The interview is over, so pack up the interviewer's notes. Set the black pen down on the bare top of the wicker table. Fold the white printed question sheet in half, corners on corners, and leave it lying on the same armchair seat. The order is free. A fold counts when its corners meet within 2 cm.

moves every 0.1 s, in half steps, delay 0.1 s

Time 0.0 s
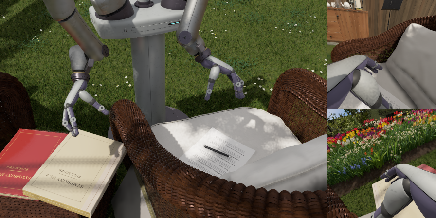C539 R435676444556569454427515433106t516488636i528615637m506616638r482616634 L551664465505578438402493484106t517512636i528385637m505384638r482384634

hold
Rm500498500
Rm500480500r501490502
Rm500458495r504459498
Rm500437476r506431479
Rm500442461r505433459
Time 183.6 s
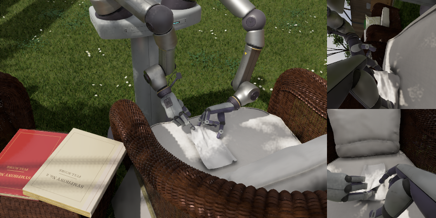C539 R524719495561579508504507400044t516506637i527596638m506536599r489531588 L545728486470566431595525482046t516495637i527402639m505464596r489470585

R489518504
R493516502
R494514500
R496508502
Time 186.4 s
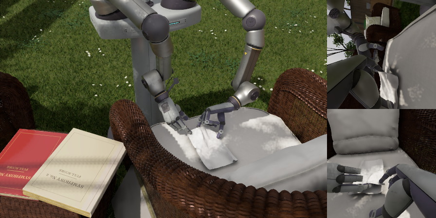C539 R521726496561579508504507400044t516506637i527596638m506536599r489531588 L545728486470566431595525482046t516495637i527402639m505464596r489470585

R500480500
hold
hold
R500500500
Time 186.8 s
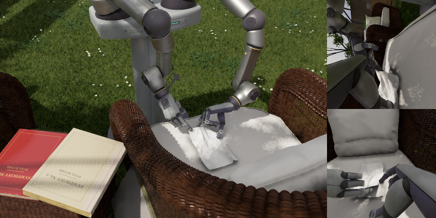C539 R521721495561579508503507400044t516506637i527596638m505536599r489531588 L545728486470566431595525482046t516495637i527402639m506464596r489470585

hold
R500500500
hold
R500498500
R501490498
R501480498
R504466495
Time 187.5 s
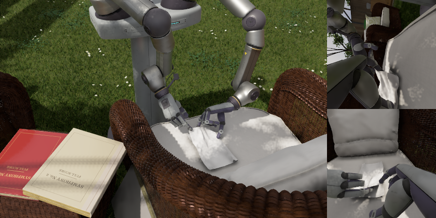C539 R522720495561579508504507400044t516506637i527596638m506536599r489531588 L545728486470566431595525482046t516495637i527402639m505464596r489470585

R507458492501502498500
R507466482504508501500
R506484471509514502500
R507496464510518504500
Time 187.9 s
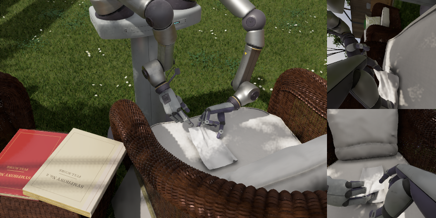C539 R522713493561579507501509400044t516506637i527596638m505536599r489531588 L545728486470566431595525482046t516495637i527402639m506464596r489470585

R505504464510518504500
R505506464510518504500
R505506464511518502500
R506504463511518502500
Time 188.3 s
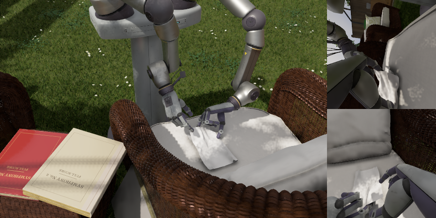C539 R524713485560580505487516402044t516506637i527596638m506536599r489531588 L545728486470566431595525482046t516495637i527402639m506464596r489470585

R504506461510518504500
R505506464509518505500
R505506467509516505500
R504504474509512502500
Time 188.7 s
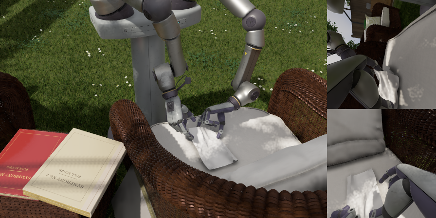C539 R525715477559581503473523406044t516506637i527596638m506536599r489531588 L545728486470566431595525482046t516495637i527402639m505464596r489470585

R502502483506508500500
R501500493502504501500
hold
R501500498500500500500
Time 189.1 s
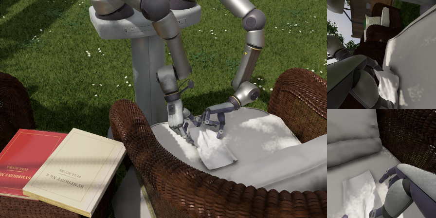C539 R525715473558581503467527410044t516506637i527596638m506536599r489531588 L545728486470566431595525482046t516495637i527402639m506464596r489470585

R500500500
hold
hold
R498506499503498500500
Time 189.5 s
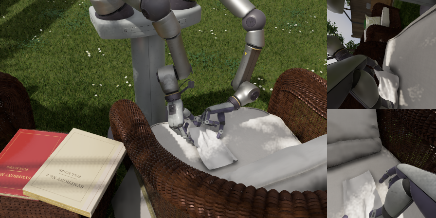C539 R525715473558581503467527410044t516506637i527596638m505536599r489531588 L545728486470566431595525482046t516495637i527402639m505464596r489470585

R497512497507496501500
R497516497510494501500
R498518496511494499500
R498518496511494499500
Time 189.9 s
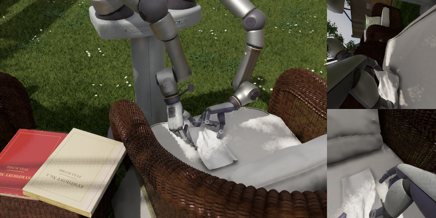C539 R525717473558581508469531410044t516506637i527596638m505536599r489531588 L545728486470566431595525482046t516495637i527402639m506464596r489470585

R497518497510492498500
R497516497507490498500
R497514500506490500500
R497514500504490501500
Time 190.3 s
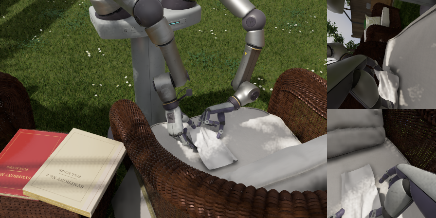C539 R525722473558579518476538411044t516506637i527596638m506536599r489531588 L545728486470566431595525482046t516495637i527402639m506464596r489470585

R497512500504490501500
R499512502504492501500
R499514502504492498500
R497514500504490498500
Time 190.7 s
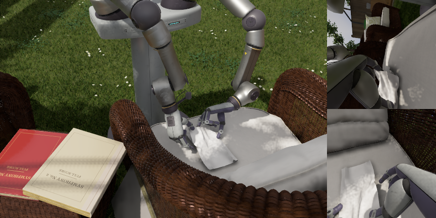C539 R524724473556579525482541411044t516506637i527596638m505536599r489531588 L545728486470566431595525482046t516495637i527402639m505464596r489470585

R497512500503490500500
R500510500503492500500
R500510500503494500500
hold
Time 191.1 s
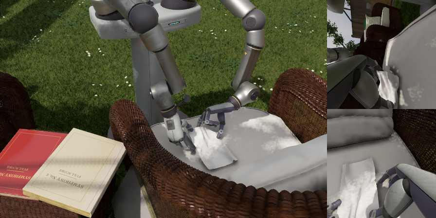C539 R524727474555578531488544411044t516506637i527596638m505536599r489531588 L545728486470566431595525482046t516495637i527402639m505464596r489470585

R500502500500498500500
R500500500
hold
hold
R501500498500498500500
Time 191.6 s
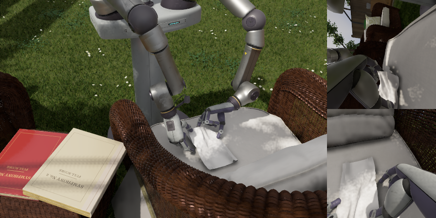C539 R524727474554578532489544411044t516506637i527596638m505536599r489531588 L545728486470566431595525482046t516495637i527402639m505464596r489470585

R503500500500494500500
R503500500500492500500
R503500500500490500500
R504500498500490500500
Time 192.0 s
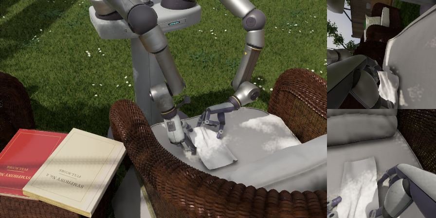C539 R524728474553578534493544410044t516506637i527596638m506536599r489531588 L545728486470566431595525482046t516495637i527402639m505464596r489470585

R504500498500492500500
R503502500501492498500
R503502500501490498500
R503500500498490499500
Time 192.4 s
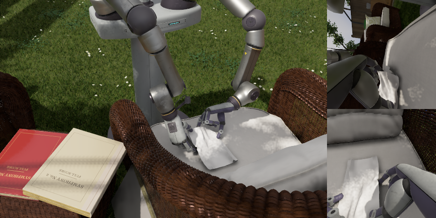C539 R525728474551577538500544410044t516506637i527596638m505536599r489531588 L545728486470566431595525482046t516495637i527402639m505464596r489470585

R504500498498492499500
R504500498500492500500
R503500500500490500500
R503500500500490500500
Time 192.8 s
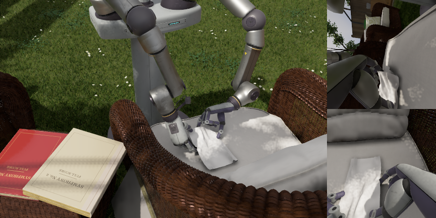C539 R526728474548577541506544410044t516506637i527596638m506536599r489531588 L545728486470566431595525482046t516495637i527402639m506464596r489470585

R503502500500492500500
R504502498500492500500
R504500498498492499500
R503500500498492499500
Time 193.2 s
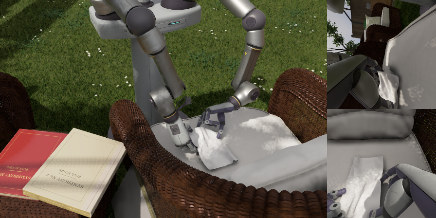C539 R526728474545577544512544411044t516506637i527596638m505536599r489531588 L545728486470566431595525482046t516495637i527402639m505464596r489470585

R503500500500492500500
hold
hold
hold
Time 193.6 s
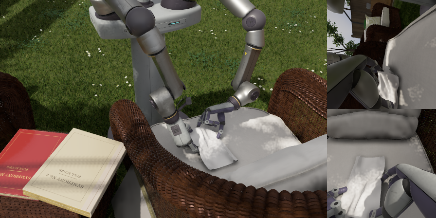C539 R527728474543577546516543411044t516506637i527596638m506536599r489531588 L545728486470566431595525482046t516495637i527402639m505464596r489470585

hold
R500500500497500497500 L501500498
R502502501493500496500
R502502501491500495500 L500500500500500503500
R500502500487498494500 L500500500
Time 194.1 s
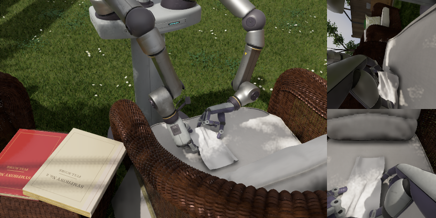C539 R527728474545578543517540410044t516506637i527596638m505536599r489531588 L545728486469566431595526482046t516495637i527402639m506464596r489470585

R500502500484498494500 L501500498502500504500
R502502501484500494500
R502502501485500493500 L501500498500500503500
R500502500485498493500 L501498498502500504500
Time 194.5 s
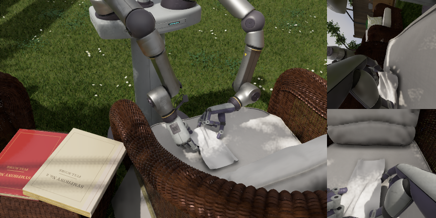C539 R527728473548580536519530407044t516506637i527596638m505536599r489531588 L545728485468566432594528482045t516495637i527402639m505464596r489470585

R501502498485498493500 L501498498502500504500
R502504501485500493500 L500500500500500503500
R502504501484500494500 L500500500500500503500
R500502500485498495500
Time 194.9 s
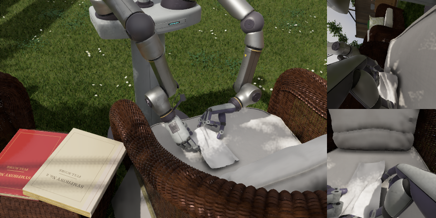C539 R528729473552581526522517404044t516506637i527596638m505536599r489531588 L546728485466565432594531483046t516495637i527402639m506464596r489470585

R500502500488498495500
R500502500493500496500
R500500500497500497500
R500500500498500499500
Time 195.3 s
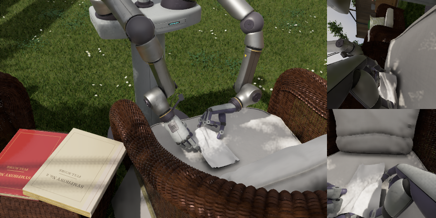C539 R528729473554581521523509403044t516506637i527596638m506536599r489531588 L546727485466565432593531483046t516495637i527402639m506464596r489470585

hold
hold
hold
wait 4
L500502500500500503500
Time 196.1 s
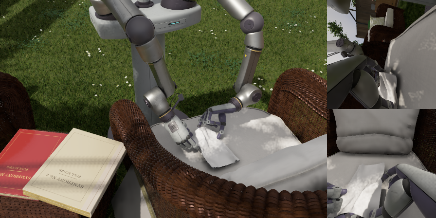C539 R528729473555581520523509403044t516506637i527596638m506536599r489531588 L546727485466565432593531483046t516495637i527402639m506464596r489470585

hold
L500502500500500503500
L503500500500500503500
L503502500
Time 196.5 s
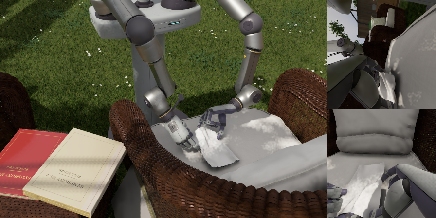C539 R528729473555581520523509403044t516506637i527596638m505536599r489531588 L546728485464565432593533483046t516495637i527402639m506464596r489470585

L501502498500500503500
L501502498502498504500
L500502500502496504500
L500500497500494506500
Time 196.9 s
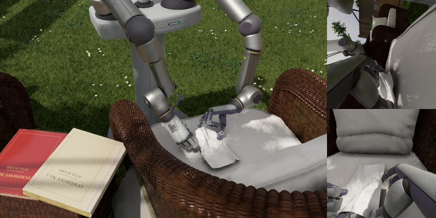C539 R528729473555581520523509403044t516506637i527596638m506536599r489531588 L546728485464564433592535484045t516494637i527402639m505464596r489470585

R503500500496500499500 L500500497500492506500
R503500500491500498500 L500500497502492507500
R503502500489500498500 L501498498502494504500
R503502500487500497500 L501498498502496504500
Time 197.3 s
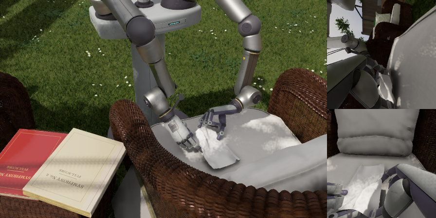C539 R528729473555581518523505403044t516506637i527596638m506536599r489531588 L546728484464563431591539488045t516494637i527402639m506464596r489470585

R504500501485500495500
R504500498485500495500
R504502498487500497500
R503502500489500498500t501500500
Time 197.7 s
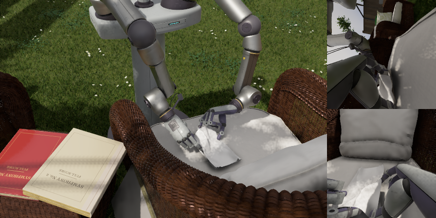C539 R529729472558581508523493403044t516506637i527596638m505536599r489531588 L546728484465563431591540490045t516494637i527402639m506464596r489470585

hold
hold
hold
hold
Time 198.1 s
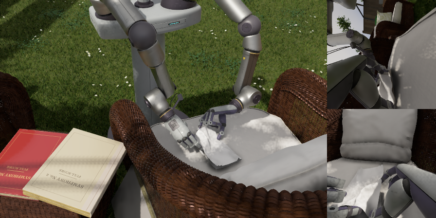C539 R529729472558581505523490403044t517506637i527596638m506536599r489531588 L546728484465563431591540490045t516494637i527402639m505464596r489470585

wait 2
Rt499500500
hold
R500500500504502501500 L497502500500500497500
R500500500510502504500 L496500502498502493500
R498498499515500507500 L497500503498502493500
R498498499519500509500 L499500502498502493500
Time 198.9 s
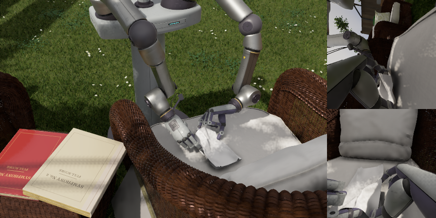C539 R529730472557582509523495403044t516506637i527596638m506536599r489531588 L546728485466564431592537489045t516495637i527402639m506464596r489470585

R498498499521500510500 L499500502499504492500
R498498496521500510500 L499500502498504490500
R500498497521500510500 L497500503498502490500
R498498499521502510500 L497500503499502492500
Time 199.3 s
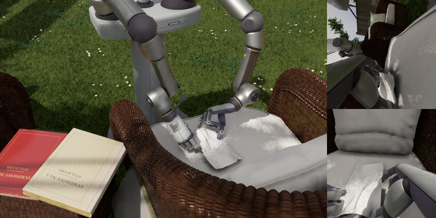C539 R529729472551583522522511403044t516506637i527596638m506536599r489531588 L546728485469565431594531487045t517495637i527402639m505464596r489470585

R497498500519504509500 L499500502499504492500
R496496499518506507500 L499500502497504492500
R493494499515512505500 L497500503497502492500
R492494501513518503500 L497500503498502490500
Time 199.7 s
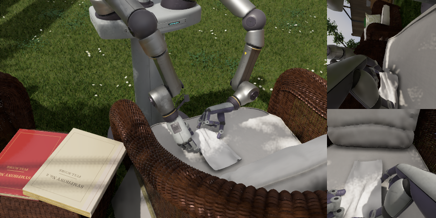C539 R528729472547582531517526405044t516506637i527596638m505536599r489531588 L545728485472566430596525484045t517495637i527402639m506464596r489470585

R490496502510520504500 L500500503498502490500
R492496501510520504500 L499498504498502490500
R493494502510520504500 L498498506498500490500
R493494502507516504500 L499498504498500490500
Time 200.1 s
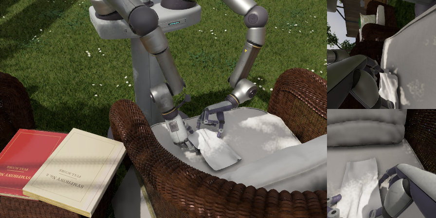C539 R526728472550581530502534406044t516506637i527596638m506536599r489531588 L545728486476566429597517483045t517495637i527402639m506464596r489470585

R496496502504508501500
L499500502
hold
hold
R500500500
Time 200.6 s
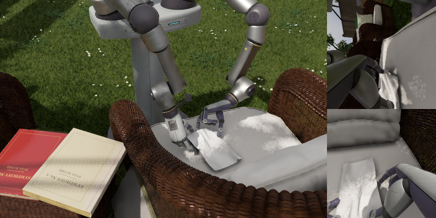C539 R525727473551580530496537407044t516506637i527596638m506536599r489531588 L545728487478567429598514483045t517495637i527402639m505464596r489470585

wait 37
R496492502 L501500508
R492482503 L500498518
R483472507496500499500 L499494528
R474470515491498498500 L498490536
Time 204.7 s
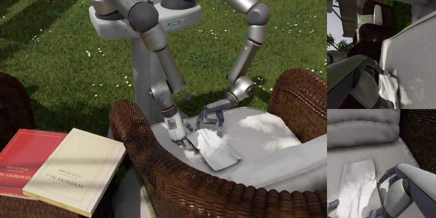C539 R525726473551580530497537407044t516506637i527596638m505536599r489531588 L545728488478567429598514483045t517495637i527402639m505464596r489470585

R471480525483498496500 L495480543
R470494532478496494500 L489470546
R468500533477496493500 L489466546
R468502533475496492500 L489468543
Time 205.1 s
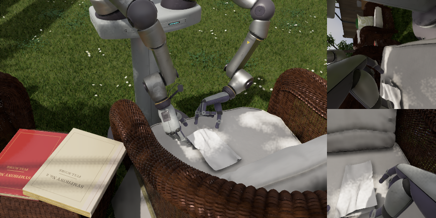C539 R518720477553582521499526403044t516506637i527596638m505536599r489531588 L544723498478566428598514483045t517495637i527402639m506464596r489470585

R471502533475496492500 L491474532
R474502530480496493500 L493484520
R482500521485498495500 L498494509
R490500512491498498500
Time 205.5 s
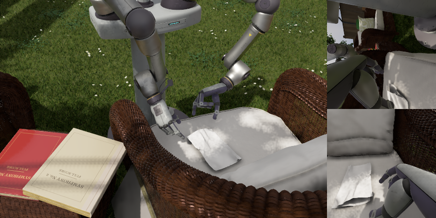C539 R512720484557582509503509400044t516506637i527596638m506536599r489531588 L542718505478566428598514483045t517495637i527402639m505464596r489470585

R495502506496500499500 L500500500
R499502502498500499500
R500500500
hold
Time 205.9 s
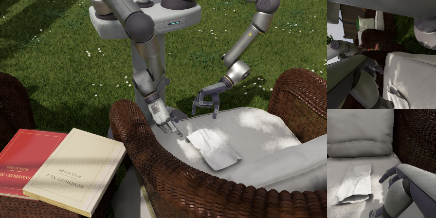C539 R511720485558581506504504400044t516506637i527596638m506536599r489531588 L542717505478567429598514483045t517495637i527402639m506464596r489470585

hold
hold
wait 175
R499490504t500494500i500506500 L505490504t500501500
R496476507t501493500i501508500 L508476509t500503500i500498500m500500501r500500501
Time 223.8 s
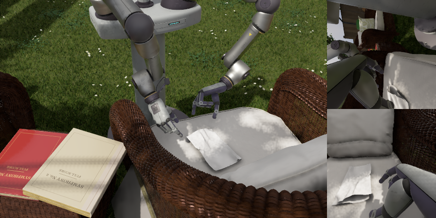C539 R511720485558581506504504400044t516505637i527596638m506536599r489531588 L542717505478567429598514483045t517495637i527402639m506464596r489470585

R494454516 L514454520t500506500i501495500m500499502r500500502
R492436522t500497500 L520434528t500506500m500499502r500500503
R491422526 L525420532i500497499
R489416528 L524416534m500500501
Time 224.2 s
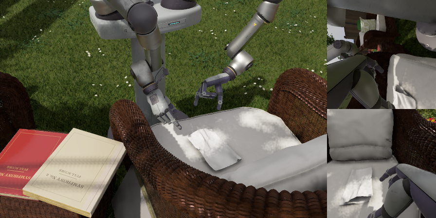C539 R509711488558581506504504400055t517499637i527604638m506536599r489531588 L545708509478567429598514483053t517500637i527398639m506464598r489470587

R491418529 L524420534
R491428526 L521428531
R493446520 L516446522
R495468512 L509468514
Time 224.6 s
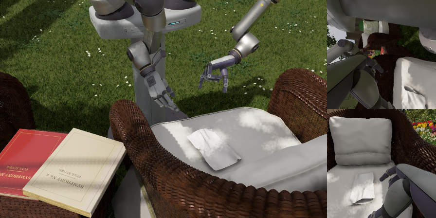C539 R507693494558581506504504400055t516498637i527604638m505536599r489531588 L550691517478567429598514483055t516502637i527397638m505464599r489470588

R499486504 L503486505
L502496501
hold
hold
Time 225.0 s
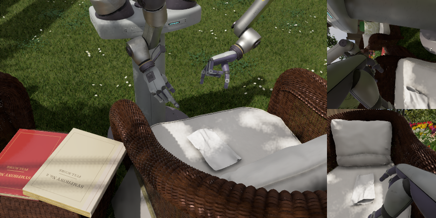C539 R507689496558581506504504400055t516498637i527604638m505536599r489531588 L551686519478567429598514483055t516502637i527397638m506464599r489470588

hold
hold
hold
hold
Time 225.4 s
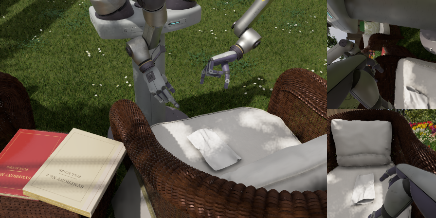C539 R507689496558581506504504400055t516498637i527604638m506536599r489531588 L551686518478567429598514483055t516502637i527397638m506464599r489470588

hold
hold
hold
hold
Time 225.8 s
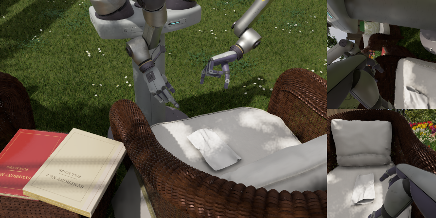C539 R507689496558581506504504400055t516498637i527604638m505536599r489531588 L551686518478567429598514483055t516502637i527397638m506464599r489470588

done
